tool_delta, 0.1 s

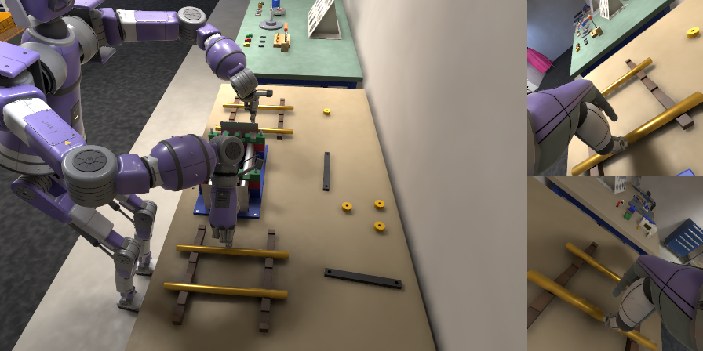R -83 697 522, 0 100 0, -8 0 -100, 18, tips 15 24 124, 15 70 125, 6 44 74, -10 40 66. L -37 702 1076, 0 100 0, -9 0 -100, 18, tips 15 -24 125, 15 -70 126, 7 -43 74, -10 -40 66. Base. Camera 784, 0 68 73, 100 0 0

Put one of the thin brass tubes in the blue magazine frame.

R500500500500500500499t500500500i499500500m500500500r500500500 L500500525500500500501t500500500i500500500m500500500r499500500 B500500500
